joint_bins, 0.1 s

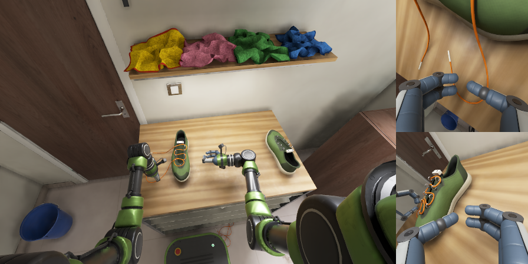R joints 14 2 75 82 -94 26, 545 -116 964, 59 64 -50, 49 -77 -41, 10, tips 0 -14 130, 12 13 131, -12 13 131. L joints -4 7 88 14 -111 22, 520 165 920, 35 -2 -94, -90 -30 -33, 13, tips 0 16 129, 12 -14 130, -12 -15 131. Torso joints 790. Base. Camera 106 -11 1787, 59 -9 -80, -15 -99 0

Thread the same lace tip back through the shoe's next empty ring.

128 128 128 128 128 128 21 128 128 128 128 128 128 128 128 128 133 137 116 145 128 161 29 128 128 128 128 128 128 128 128 128 128 128 128 128
